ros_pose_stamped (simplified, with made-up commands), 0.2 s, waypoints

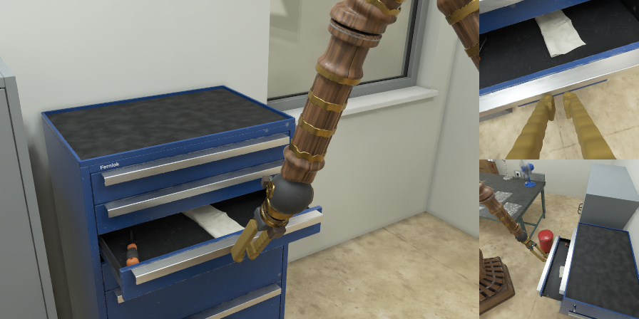R 738 -314 728, 39 -43 -82, -80 -60 -7, 17. Camera 508 754 1472, 21 -89 -40, -97 -23 1
pose: {position: {x: 0.7382, y: -0.3144, z: 0.7285}, orientation: {x: 0.848, y: -0.435, z: 0.284, w: 0.107}}
gripper: {position: 0.0168}

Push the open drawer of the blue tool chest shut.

pose: {position: {x: 0.7729, y: -0.3479, z: 0.7289}, orientation: {x: 0.861, y: -0.399, z: 0.299, w: 0.101}}
gripper: {position: 0.0172}
